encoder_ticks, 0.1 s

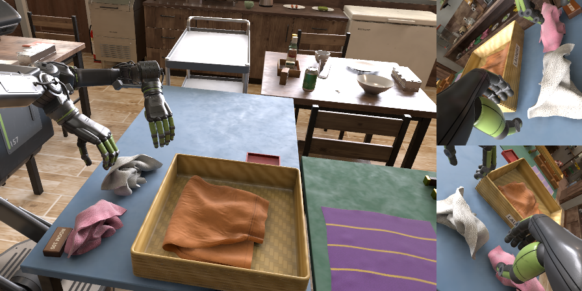R joints 139 31 -112 134 85 -70 90, 362 -77 134, 2 -10 -99, 98 18 0, 37, tips 15 21 125, 21 73 125, 4 73 125, -12 73 122, -27 75 109. L joints 74 51 -57 113 88 -66 -6, 462 109 105, 13 -12 -98, -43 89 -16, 41, tips 14 -19 124, 21 -75 125, 4 -75 125, -12 -76 122, -28 -77 109. Torso joints 243. Base. Camera 766 -793 667, -10 85 -52, 99 15 5
3628,2402,773,3578,3017,1250,3076,37,15,21,125,21,73,125,4,73,125,-12,73,122,-27,75,109,2885,2623,1400,3337,3055,1296,1983,41,14,-19,124,21,-75,125,4,-75,125,-12,-76,122,-28,-77,109,243,0,0,2048

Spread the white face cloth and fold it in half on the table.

3640,2330,763,3554,3049,1206,3177,34,15,22,124,21,72,125,4,73,125,-12,73,122,-27,75,109,2872,2624,1406,3328,3078,1308,1925,41,15,-19,124,21,-75,125,4,-75,125,-12,-75,122,-28,-77,109,242,0,0,2048
